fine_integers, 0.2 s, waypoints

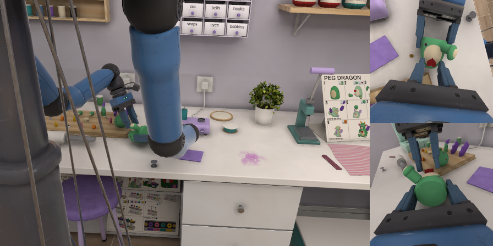R 532 -4 44, 24 93 -27, 97 -25 0, 71. L 546 50 78, -12 -43 -89, -97 25 1, 35. Base. Camera -530 -437 626, 88 21 -42, 25 -97 4
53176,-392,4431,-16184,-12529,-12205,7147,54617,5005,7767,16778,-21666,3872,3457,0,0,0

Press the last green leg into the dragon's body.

53193,-394,4693,-16140,-12571,-12290,6152,54943,6355,9135,16616,-21933,3956,3457,-5,-1,-5
